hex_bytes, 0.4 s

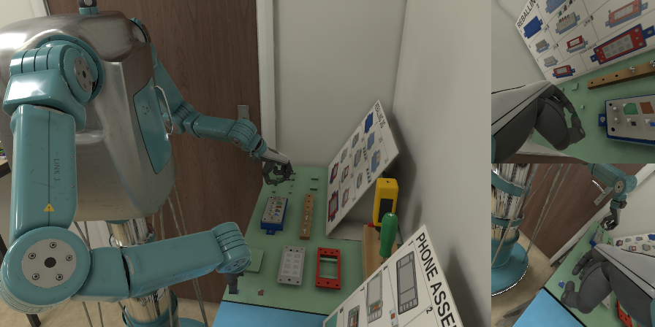R -54 597 593, 0 100 1, 15 -1 99, 7, tips 18 31 107, 18 63 108, 6 43 74. L 74 580 1003, 2 100 0, -92 2 -40, 5, tips 18 -32 107, 18 -59 109, 7 -44 64. Base. Camera 624, -3 45 89, 100 6 0

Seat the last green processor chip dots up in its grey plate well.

800800800800800800EBB800800800800800800800800800B56A4A7CD80180CD55FFF800800800800800800800800800800800800
